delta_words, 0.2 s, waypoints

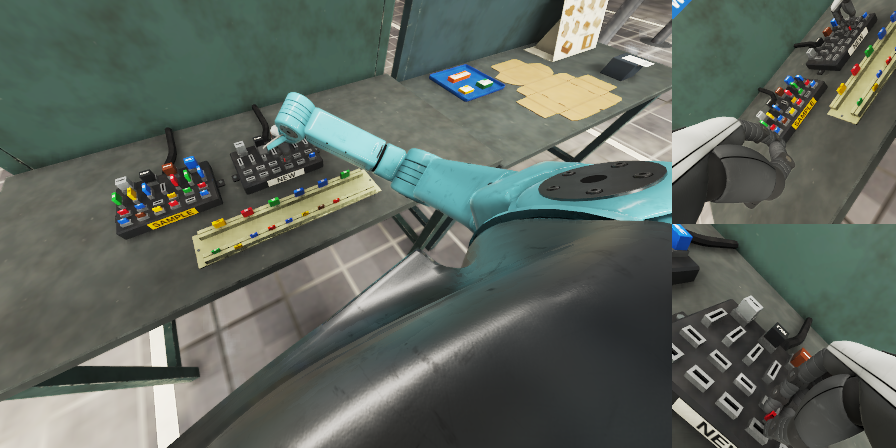R -148 454 528, -2 100 7, -47 -7 88, 1, tips 14 39 125, 25 56 126, 6 54 126. L -428 290 -7, 0 100 0, 21 0 -98, 0, tips 33 -78 95, 29 -110 121, 6 -40 64. Base. Camera 528, 0 84 54, 100 0 0

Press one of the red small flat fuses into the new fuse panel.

R down 1 near 1 tipaway 0 close 1t500508497i498494498m500496498 L right 0t500500500i500501500m500500500 B500500500
